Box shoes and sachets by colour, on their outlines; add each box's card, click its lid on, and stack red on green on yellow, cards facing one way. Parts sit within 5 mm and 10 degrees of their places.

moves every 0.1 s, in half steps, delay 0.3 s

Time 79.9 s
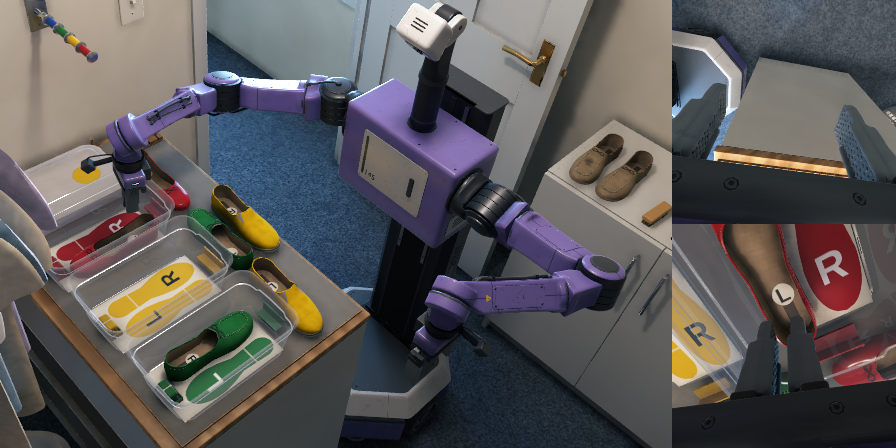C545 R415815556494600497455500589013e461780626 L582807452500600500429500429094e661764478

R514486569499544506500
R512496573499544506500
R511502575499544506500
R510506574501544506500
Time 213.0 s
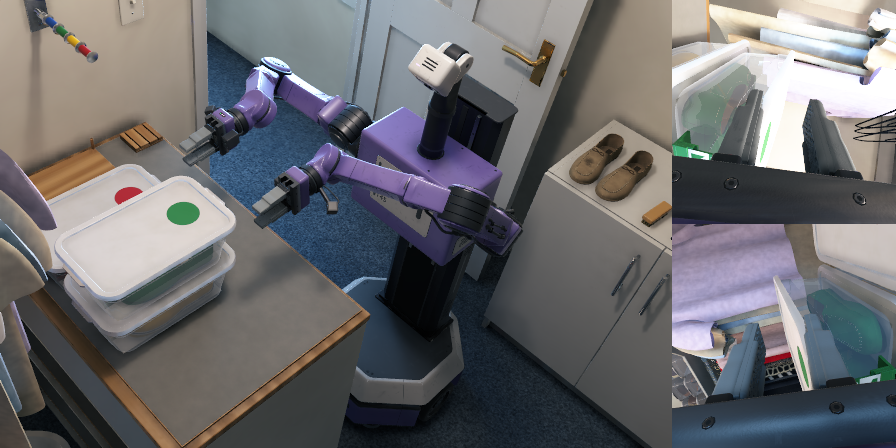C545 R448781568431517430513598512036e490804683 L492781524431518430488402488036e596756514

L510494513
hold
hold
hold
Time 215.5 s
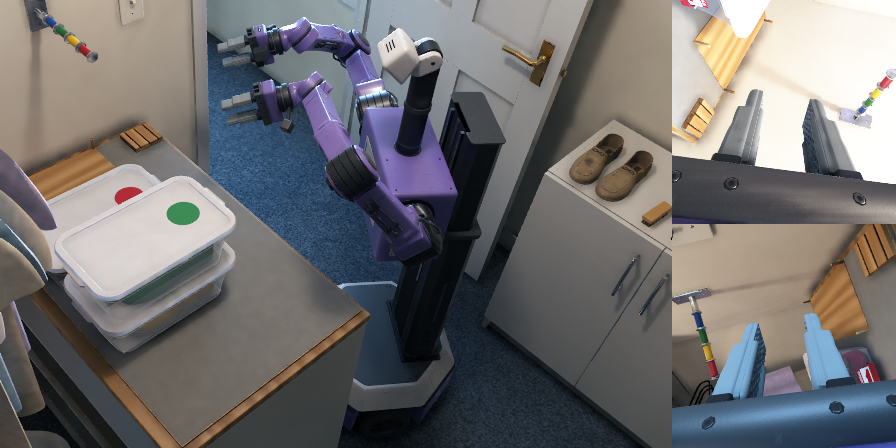C545 R456777663405529486529596504036e549805729 L465777603405529486471404496036e537751530

hold
hold
R484508477499488503464 L494512475500488500464
R466514453499474503500 L487524449500474500500
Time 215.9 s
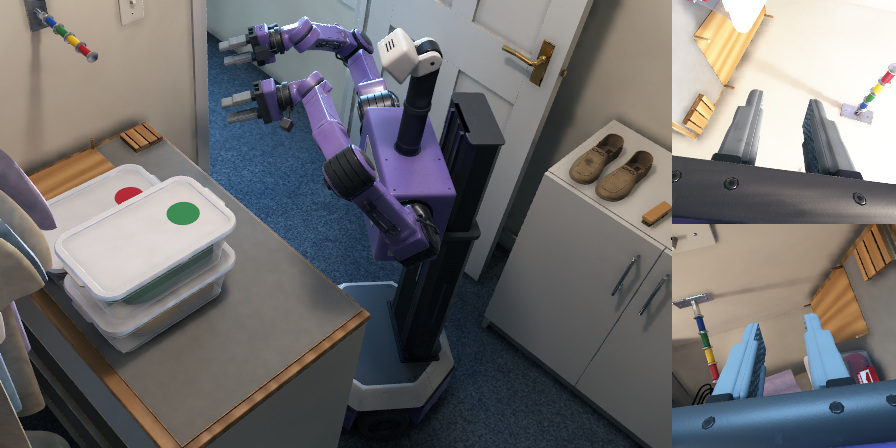C545 R457777664405529487529596504036e550805730 L465777604405529487471404496036e537751530

R450522430499462503500 L484536428500462500500e509492515
R443526422499456506500 L481540420499458503500e507494519
R442528416497454507500 L481540415499454503500e505494523
R443528415497452507500e464466487 L482540413498454501500e504496526
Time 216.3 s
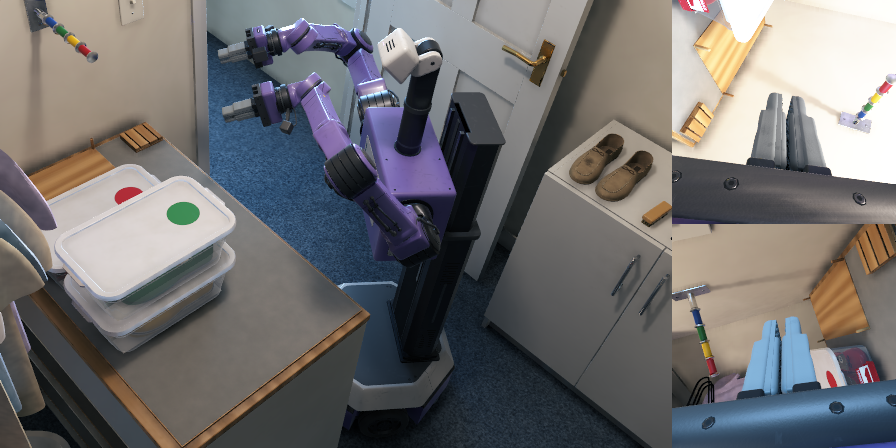C545 R454779660406529481528596506000e549804730 L464779600406529481471404494000e538750530

R442528413496452505500e455462481 L484540413500454500500e501498528
R444528412496452505500e447458474 L485542415500454500500e499500529
R443526415496452505500 L485538422501458502500e496502528
R444526417494452506500 L489532432500462500500e494504525
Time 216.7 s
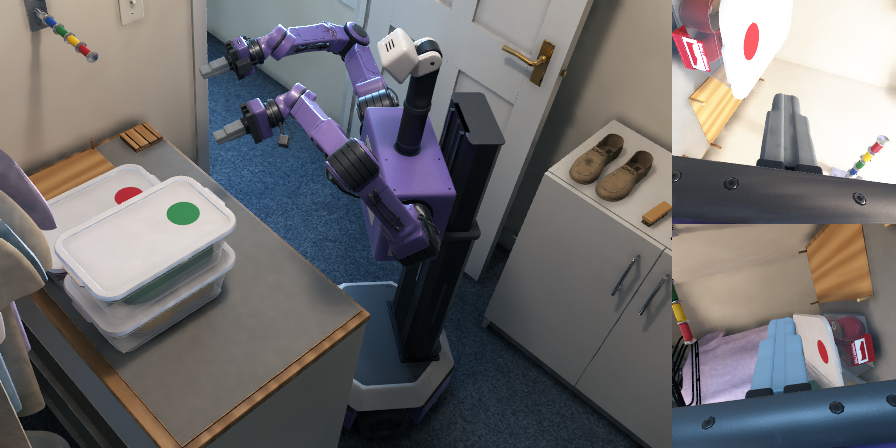C545 R444783646414526456523597512000e545797728 L460786585415528456475404487000e539749534

R444526420494454506500 L493520455500476500500
R445526421494454506500 L496510479500488500500
R451522427493458504500
R459518436491462505500
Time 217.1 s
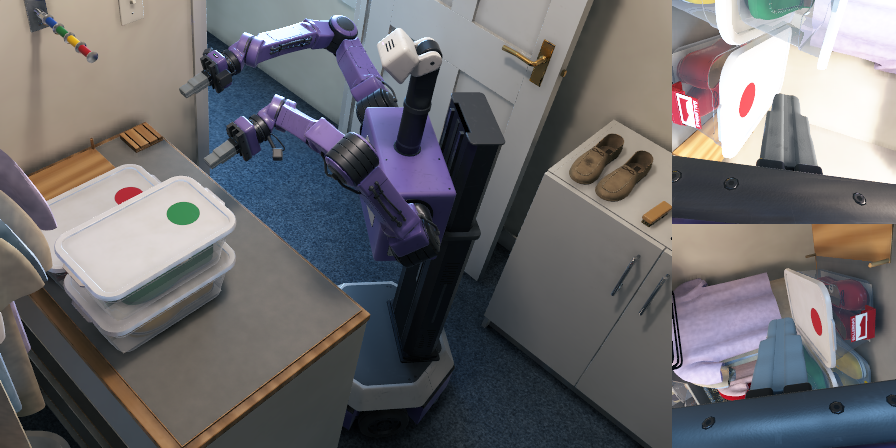C545 R434789631431523432517597516000e534790722 L458793571429528436480404481000e538750539

R475510459493476504500
hold
R499500494
hold
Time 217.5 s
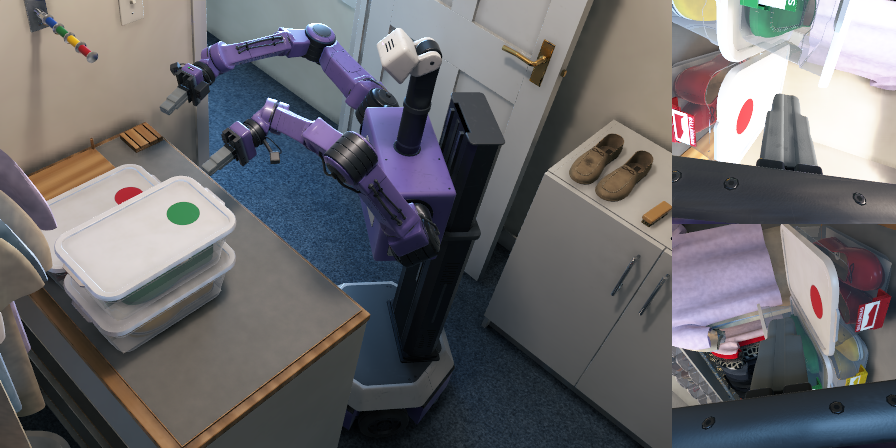C545 R424793617450520416510598517000e519794713 L457794568432528432481404480000e538750540

hold
R500500500
hold
L500502500
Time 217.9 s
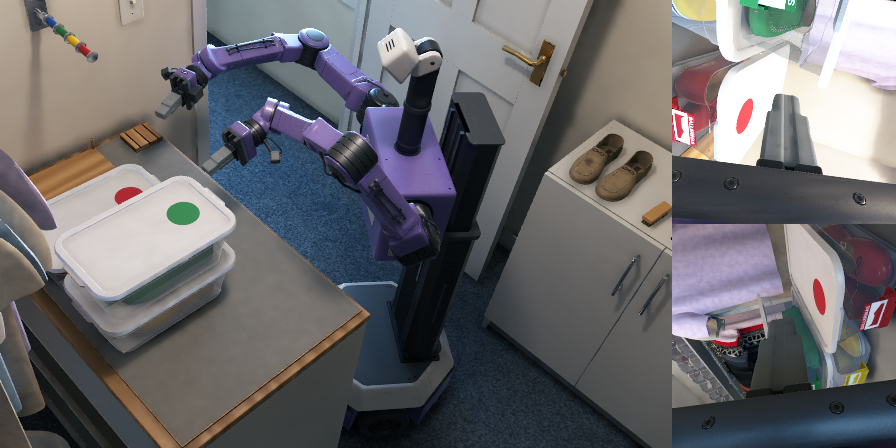C545 R423794615454517413508598515000e516796711 L457794568432528432481404480000e538750540

R503500501
hold
L500502500
hold
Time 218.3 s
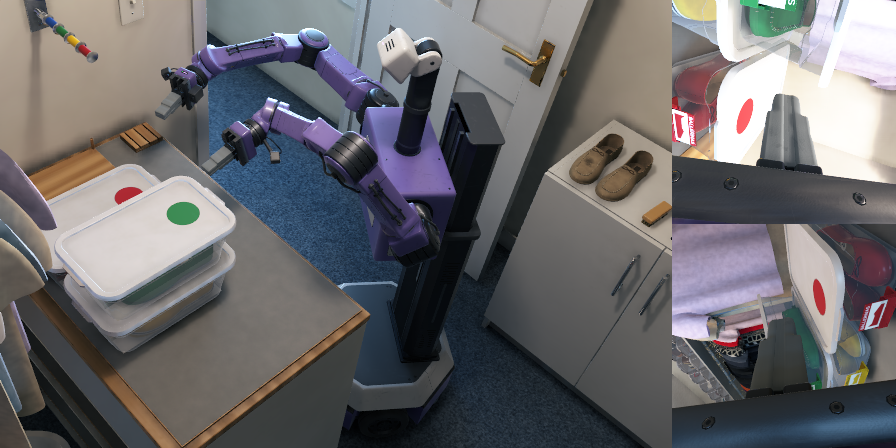C545 R423794615454517413508598515000e516796711 L457794568432528432481404480000e538750540

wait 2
R485518491498506501536 L496508500497500502536
R469538479493514504500 L494514501495498503500
R450564465490522506500 L489522502494498506500
R441580457486528508500 L489522502494498506500
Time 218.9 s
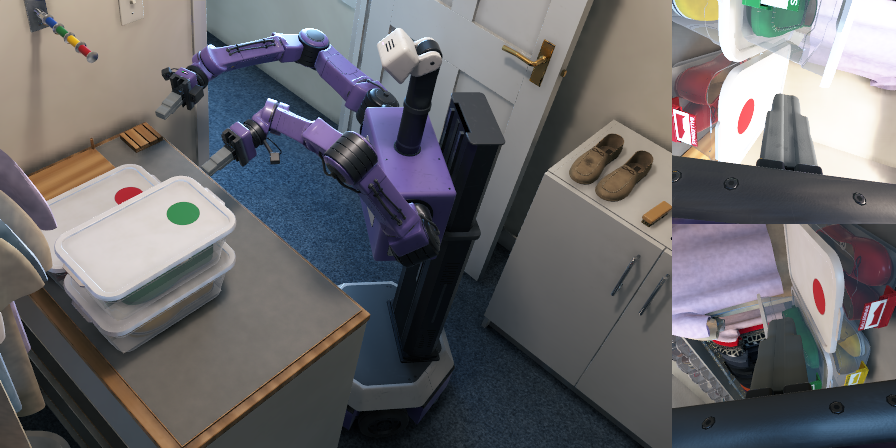C545 R423794615454517413508598515000e516796711 L457795568432528432481404480000e538750540

R433588452484532512500 L489522502494498506500
R434586449484534512500 L491522501493498504500
R437568447487528510500 L491524501493498504500
R442548444493520507500 L489524502494498506500e486516520
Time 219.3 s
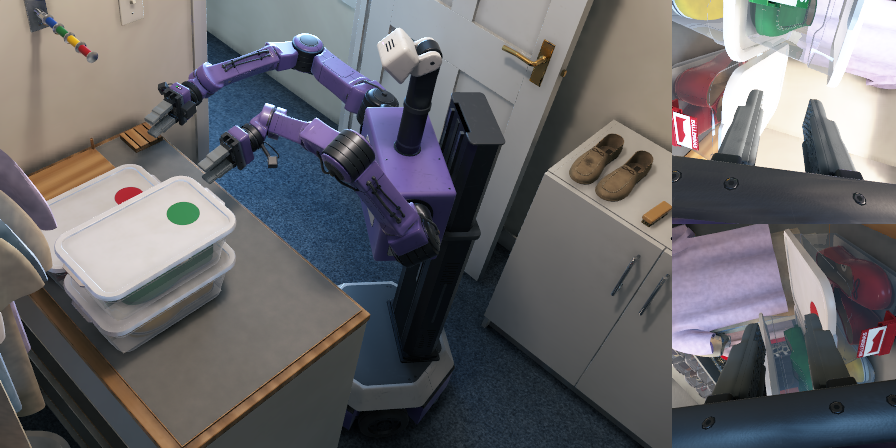C545 R416803610444511418506599509036e512801708 L456798569432524430484403483036e536751543

R453526442 L489522502494498506500e485518518
R461512444 L490522504494498506500
R465504447 L492522502494498506500
R467500450 L492522502494498506500
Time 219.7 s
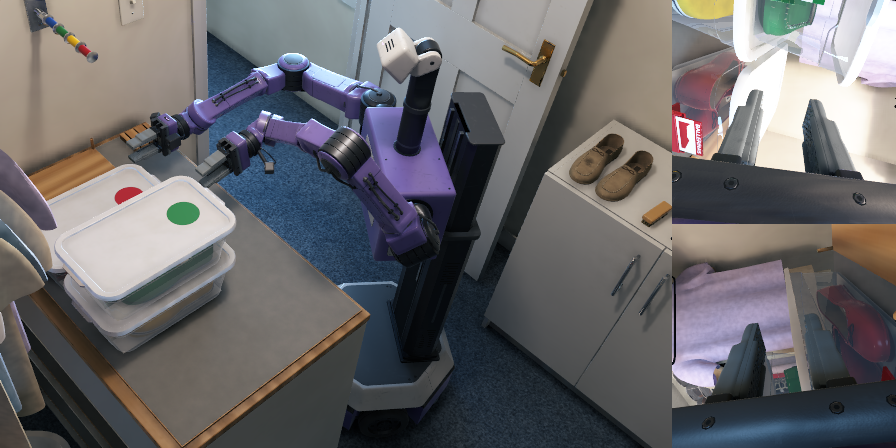C545 R404816601431502428501600501036e503811698 L454802569433519429487402487036e534754547

R468498452 L491522501494498506500e484520517
R471498457 L489522502494496506500e480524513
R479500470 L489524502494496506500e478526506
R491500485500500500464 L489522502494498506500e479526508
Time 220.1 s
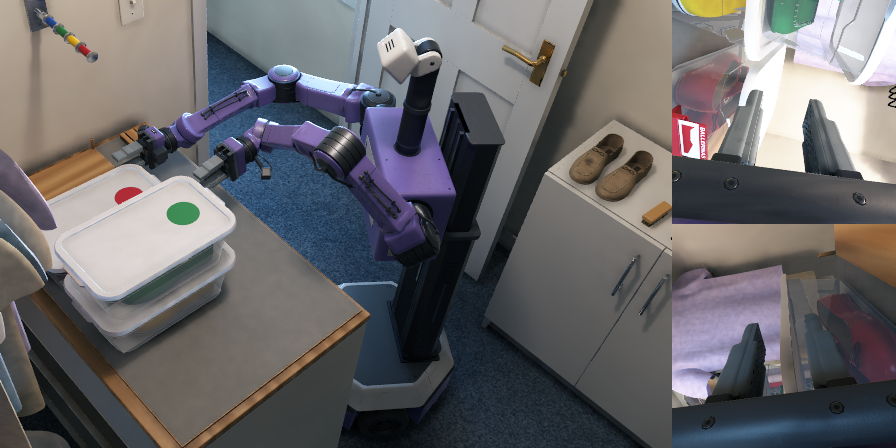C545 R397818591430501429500600501036e498814687 L452806569433513427491401490036e532757551

R496500498 L492522502493498504500e481526507
L492522502493498504500e481528507
R499500498 L491524501494498506500e479528508
L489522502494498506500e479530508
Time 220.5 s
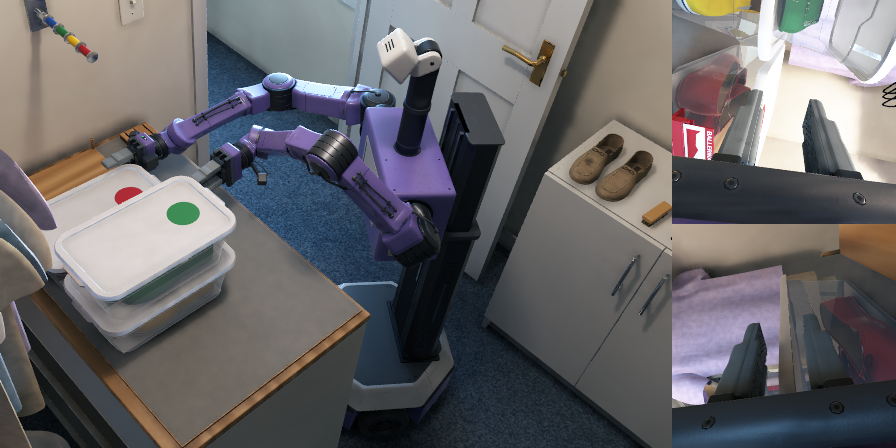C545 R393818585429501429500600501018e495815679 L450810570434509425494400494036e529761553

R491496501500494500500 L490522504494498506500e481530507
R483498506500490500500 L488522500496498505500e480532503
R476496510500488500500e499544472 L483516487497498502500e478528483
R476498515500488500500 L472506470e478522469
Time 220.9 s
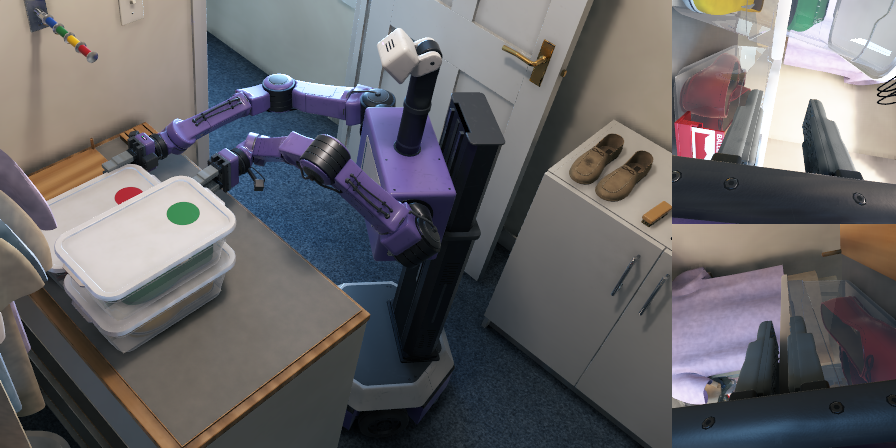C545 R393818585430500429500600500013e495816679 L449814570435503424498400498036e525766555

R484498512 L461502451498500501500e477518455
R493500507 L451500439e479518450
L446500435e480518449
L445500437e485518453
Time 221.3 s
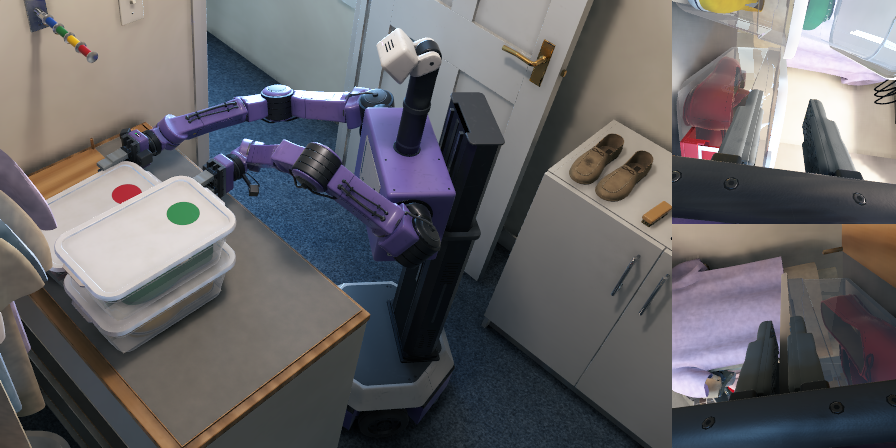C545 R390817586435500424500600501013e495822674 L445817568436501423499400500036e521771553

L453500447e489514462
L462498458e492512472
L480498475
L491498489500500500464
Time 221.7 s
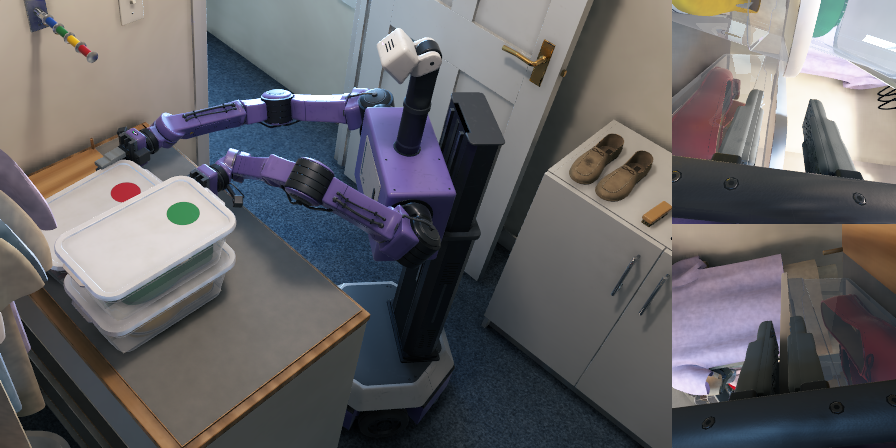C545 R389817587436500423500600500013e495824673 L436818557436500423500400500036e518775544

hold
L499498498
hold
hold
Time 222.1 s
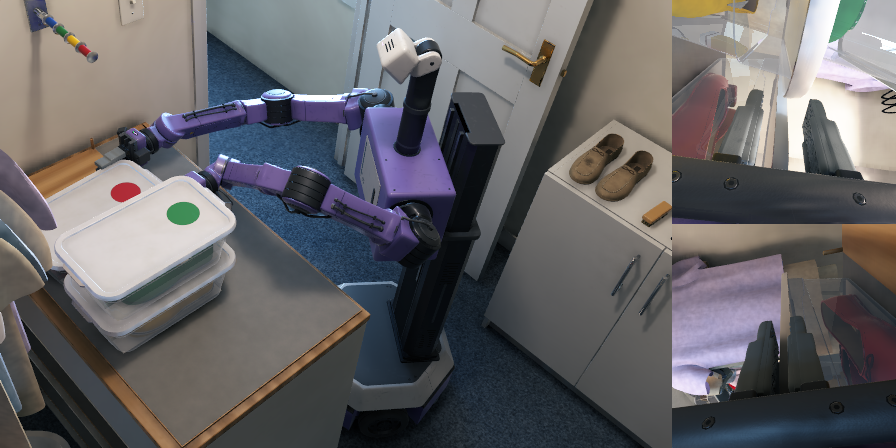C545 R389817587436500423500600500013e495824673 L431818552436500423500400500025e516776541

hold
hold
hold
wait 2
L502498499
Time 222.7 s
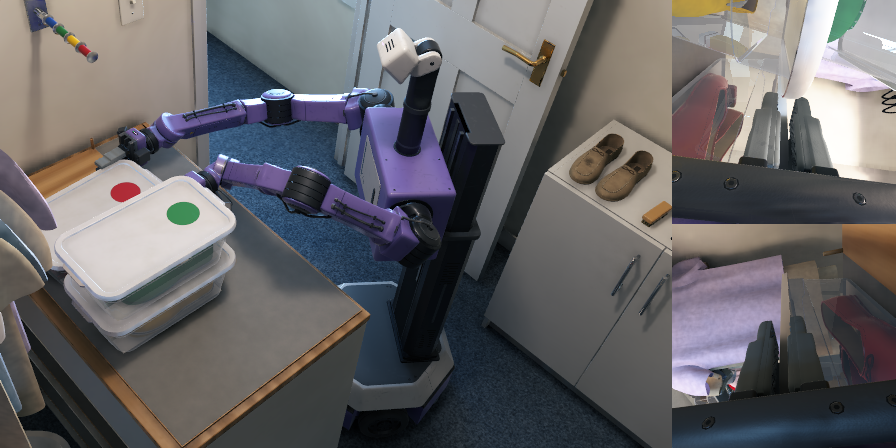C545 R389817587436500423500600500013e495823673 L431817551436500423500400500013e516776540

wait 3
R500474500498500501500 L501474502499500503500
R503448501497500502500 L501450502
R503422501 L501424502498502504500e517468490
R507410500 L506412501e517466485
R504394500497502502500 L503396501e522462482
R503380501 L500382500e526458482
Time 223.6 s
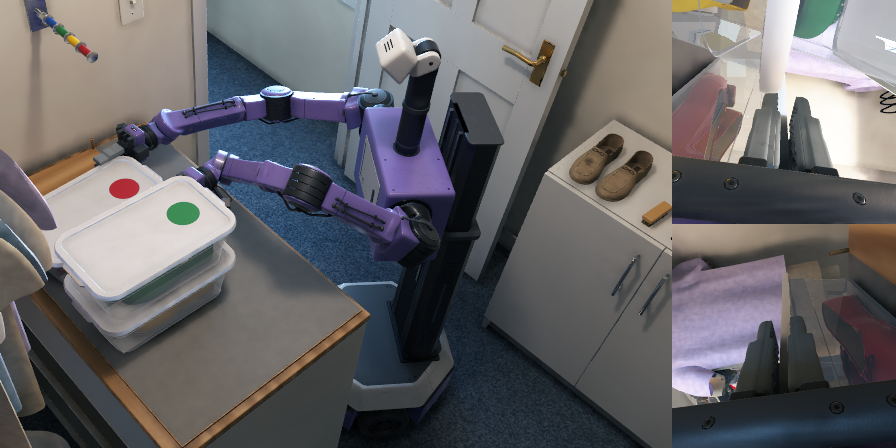C545 R388813587436500423500600500013e495821674 L430813552436500423500400500013e517775540

R504368502 L500370500498502504500e529458482
R506364501497502502500 L502366499498504504500e530460484
R506362501497504502500 L502364499e529462489
R506364501 L501364497e526468493
